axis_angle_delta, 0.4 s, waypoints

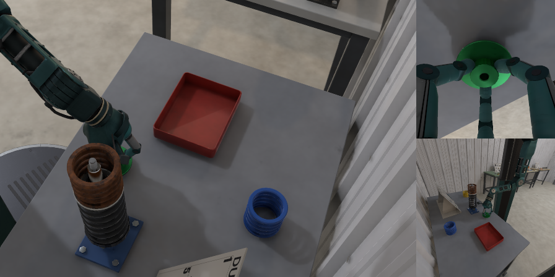R 158 -282 39, -1 0 -100, -72 70 1, 33, tips 0 -26 151, 20 12 152, -21 12 152. Base. Camera -132 -818 986, 43 38 -82, 73 -67 7

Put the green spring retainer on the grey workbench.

position: 0.0 0.0 -1.0; rotation: 0.65 -0.54 0.54 0.2; gripper: 1.8; thumb: 0.0 1.7 -0.8; index: -2.6 -1.5 -1.6; middle: 2.7 -1.6 -1.6
base: 0.0 0.0 0.0
